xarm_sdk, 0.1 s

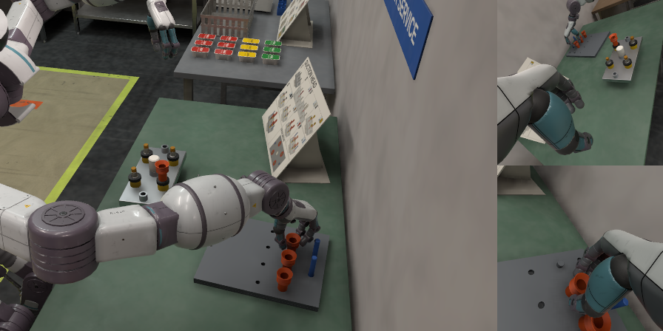R 954 -15 65, 1 0 -100, 82 58 0, 33, tips 22 29 153, 33 82 155, 9 84 155. L 452 578 303, 0 0 -100, -71 71 0, 50, tips 21 -23 153, 30 -93 155, 6 -94 154. Base. Camera 888 -952 981, -6 81 -59, 99 12 6
right.set_servo_cartesian([954.1, -15.0, 65.1, 179.8, 0.3, 125.1])
right.set_gripper_position(234)
right.move_thumb(21.6, 29.5, 153.2)
right.move_index(33.3, 81.7, 154.9)
right.move_middle(8.7, 83.6, 154.6)
left.set_servo_cartesian([452.3, 578.4, 303.1, -180.0, 0.2, -135.1])
left.set_gripper_position(356)
left.move_thumb(21.3, -23.0, 153.2)
left.move_index(29.7, -92.8, 154.6)
left.move_middle(6.0, -93.6, 154.3)
base.move(0.0, 0.0, 0.0)

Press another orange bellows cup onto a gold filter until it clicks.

right.set_servo_cartesian([954.1, -14.9, 65.1, 179.8, 0.3, 125.1])
right.set_gripper_position(175)
right.move_thumb(21.6, 32.7, 153.2)
right.move_index(33.3, 75.7, 154.9)
right.move_middle(8.7, 78.6, 154.6)
left.set_servo_cartesian([452.4, 578.3, 303.0, -180.0, 0.2, -135.1])
left.set_gripper_position(352)
left.move_thumb(21.3, -23.1, 153.2)
left.move_index(29.7, -92.8, 154.7)
base.move(0.2, -0.1, 0.0)
